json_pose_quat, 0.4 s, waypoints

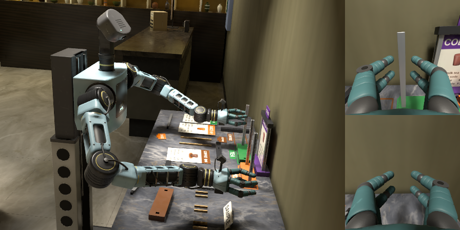R 650 -324 162, 100 -2 -3, -2 -100 1, 33, tips 18 -25 130, 19 25 131, -19 25 131, -19 -25 131. L 670 317 173, 100 1 0, 1 -100 -4, 34, tips 18 25 131, 19 -25 131, -19 -25 131, -19 25 131. Base. Camera 462 -1426 782, -8 94 -34, 99 11 5
{"right": {"position": [0.650, -0.324, 0.162], "rotation": [0.010, 0.717, -0.003, 0.697], "gripper": 0.033, "thumb": [0.018, -0.025, 0.130], "index": [0.019, 0.025, 0.131], "middle": [-0.019, 0.025, 0.131], "ring": [-0.019, -0.025, 0.131]}, "left": {"position": [0.670, 0.317, 0.173], "rotation": [0.018, -0.706, 0.010, -0.708], "gripper": 0.034, "thumb": [0.018, 0.025, 0.131], "index": [0.019, -0.025, 0.131], "middle": [-0.019, -0.025, 0.131], "ring": [-0.019, 0.025, 0.131]}, "base": [0.000, 0.000, 0.000]}

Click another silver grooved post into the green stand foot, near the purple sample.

{"right": {"thumb": [0.018, -0.025, 0.131], "ring": [-0.019, -0.024, 0.131]}, "left": {"position": [0.635, 0.317, 0.173], "rotation": [0.018, -0.705, 0.010, -0.709], "thumb": [0.018, 0.026, 0.131]}}
